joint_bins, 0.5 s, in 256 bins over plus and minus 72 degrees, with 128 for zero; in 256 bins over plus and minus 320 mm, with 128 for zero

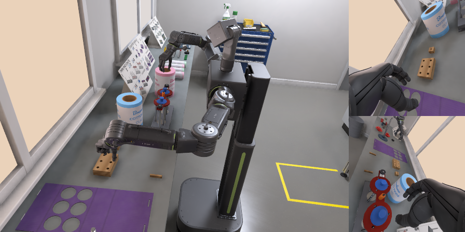R joints 135 81 -110 129 113 -67 -3, 383 -228 1133, 0 1 -100, 61 79 1, 39, tips 12 14 105, 20 65 105, 5 65 105, -9 34 55, -18 33 50. L joints 108 80 -104 78 118 -67 -47, 505 477 1040, 0 0 -100, -77 64 0, 39, tips 12 -13 105, 20 -65 105, 6 -65 105, -9 -34 55, -18 -33 49. Torso joints 719. Base. Camera 201 1206 1735, 7 -84 -55, -99 -11 5

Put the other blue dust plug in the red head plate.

128 129 128 128 127 127 129 122 128 128 128 128 128 128 128 128 128 128 128 128 128 128 128 128 128 128 128 128 128 128 124 128 128 128 128 128 128 128 128 128 128 128 128 128 128 128 128 128 128 128
